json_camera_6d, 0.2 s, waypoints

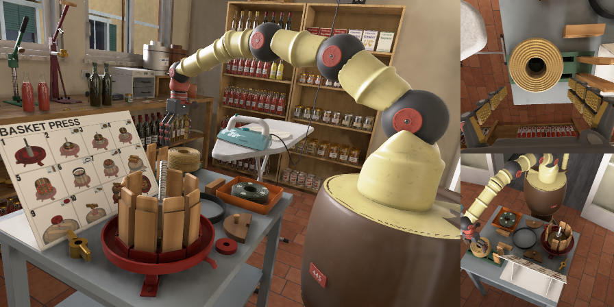R -221 -47 1240, -10 95 28, -44 21 -87, 132. Base. Camera 460, 11 -95 -29
{"arm": {"position": [-0.221, -0.047, 1.240], "rotation": [0.891, 0.215, -0.400, -0.443, 0.212, -0.871], "gripper": 0.132}, "base": [0.000, 0.000, 0.000]}

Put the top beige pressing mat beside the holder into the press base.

{"arm": {"position": [-0.222, -0.045, 1.240], "rotation": [0.889, 0.222, -0.401, -0.446, 0.217, -0.868], "gripper": 0.132}, "base": [0.000, 0.000, 0.000]}
